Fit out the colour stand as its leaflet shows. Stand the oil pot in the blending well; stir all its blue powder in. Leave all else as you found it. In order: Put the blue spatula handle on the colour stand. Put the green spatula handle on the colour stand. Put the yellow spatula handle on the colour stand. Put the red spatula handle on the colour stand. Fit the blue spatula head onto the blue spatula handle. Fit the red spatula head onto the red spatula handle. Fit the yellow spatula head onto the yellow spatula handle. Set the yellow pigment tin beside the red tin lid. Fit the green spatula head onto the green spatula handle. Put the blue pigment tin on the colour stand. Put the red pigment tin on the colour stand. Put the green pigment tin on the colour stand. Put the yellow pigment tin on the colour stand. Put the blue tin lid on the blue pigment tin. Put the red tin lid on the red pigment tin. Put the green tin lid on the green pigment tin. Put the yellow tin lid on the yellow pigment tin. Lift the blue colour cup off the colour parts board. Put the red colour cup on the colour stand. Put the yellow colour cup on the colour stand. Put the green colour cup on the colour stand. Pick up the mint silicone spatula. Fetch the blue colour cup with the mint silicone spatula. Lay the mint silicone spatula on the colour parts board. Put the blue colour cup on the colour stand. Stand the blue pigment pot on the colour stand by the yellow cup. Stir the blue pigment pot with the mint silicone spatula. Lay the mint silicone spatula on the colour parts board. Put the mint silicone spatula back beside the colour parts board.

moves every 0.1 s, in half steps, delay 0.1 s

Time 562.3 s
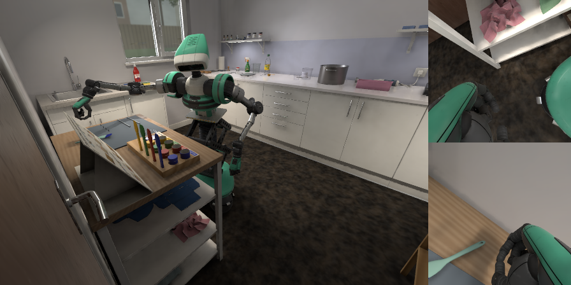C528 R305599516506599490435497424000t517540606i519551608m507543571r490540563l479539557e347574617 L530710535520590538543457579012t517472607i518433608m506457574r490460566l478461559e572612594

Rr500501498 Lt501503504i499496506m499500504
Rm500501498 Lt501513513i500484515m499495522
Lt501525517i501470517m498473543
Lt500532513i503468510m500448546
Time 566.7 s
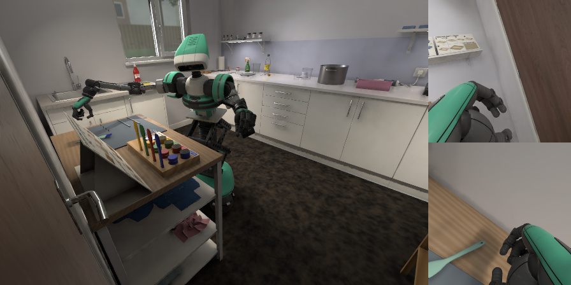C528 R305599516506599490435497424011t517528607i517566608m507543575r490540566l479539559e347574617 L520578426480561423469570564026t515474624i523433625m506432625r490460566l478461559e546628533

L423420511481512513500e471488462
L417428515483514513500e468490466
L411438520485516511500
R502500498500496500500 L406446526487518509500
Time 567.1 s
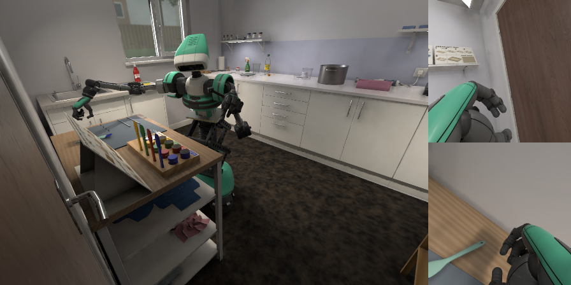C528 R305599516506599490435497424011t517528607i517566608m507543575r490540566l479539559e347574617 L503563429467549419468575558026t515474624i523433625m506432625r490460566l478461559e539625526

R502506496502490502500 L402454531489518509500
R503512492504480504500 L400460535490518507500
R505516490507474508500 L400468539492520507500
R507518486507470510500 L401476543492522505500
